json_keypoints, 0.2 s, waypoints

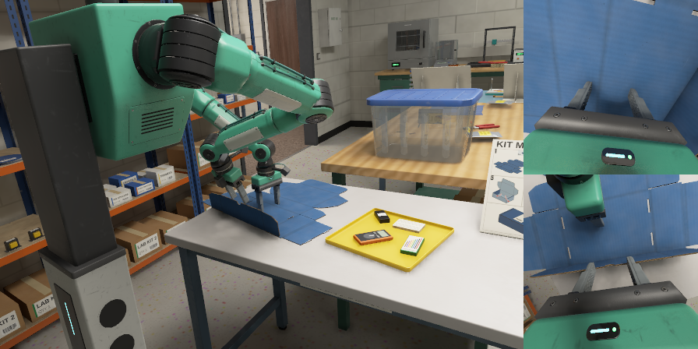R 442 54 95, 36 -5 -93, -15 -99 0, 60. L 585 49 15, 0 0 -100, -99 15 0, 69. Base. Camera -438 -880 590, 70 65 -31, 65 -75 -9
{"right": {"points": [398.6, 60.6, 206.8, 447.6, 93.7, 95.0, 435.8, 14.8, 95.0]}, "left": {"points": [584.9, 49.3, 134.8, 541.0, 56.3, 14.7, 629.4, 42.5, 14.9]}, "base": [0.0, 0.0, 0.000]}

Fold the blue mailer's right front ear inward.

{"right": {"points": [395.8, 61.3, 217.1, 442.9, 94.1, 104.4, 431.1, 15.1, 104.8]}, "left": {"points": [581.9, 50.5, 124.0, 538.3, 57.7, 3.7, 627.2, 43.7, 4.3]}, "base": [-0.1, 0.1, 0.000]}
